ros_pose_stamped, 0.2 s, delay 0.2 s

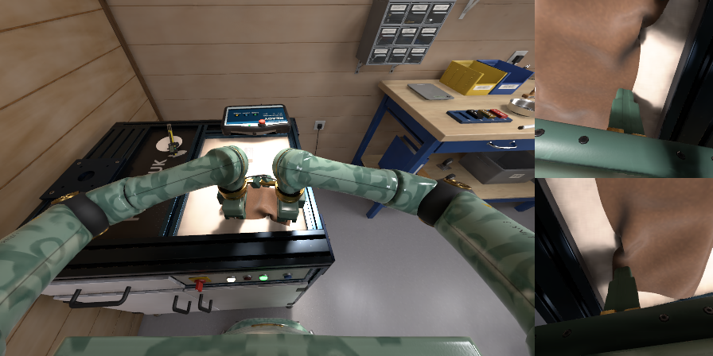R 400 -44 914, 0 6 -100, 100 -3 0, 0. L 408 76 914, 0 -5 -100, -100 2 0, 0. Base. Head 0 49. Camera 139 0 1387, 66 0 -75, 0 -100 0
right_pose: {position: {x: 0.3999, y: -0.0442, z: 0.9137}, orientation: {x: -0.718, y: -0.696, z: -0.020, w: 0.019}}
right_gripper: {position: 0.0000}
left_pose: {position: {x: 0.4084, y: 0.0759, z: 0.9137}, orientation: {x: 0.699, y: -0.715, z: 0.019, w: 0.016}}
left_gripper: {position: 0.0000}
base: {forward: 0.0000, left: 0.0000, turn_left: 0.000}
head: {pan: 0.000, tilt: 0.850}

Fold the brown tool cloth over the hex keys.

right_pose: {position: {x: 0.3954, y: -0.0454, z: 0.9123}, orientation: {x: -0.718, y: -0.695, z: -0.020, w: 0.020}}
right_gripper: {position: 0.0001}
left_pose: {position: {x: 0.4015, y: 0.0782, z: 0.9123}, orientation: {x: 0.699, y: -0.715, z: 0.018, w: 0.017}}
base: {forward: 0.0002, left: -0.0001, turn_left: 0.000}
head: {pan: 0.002, tilt: 0.851}
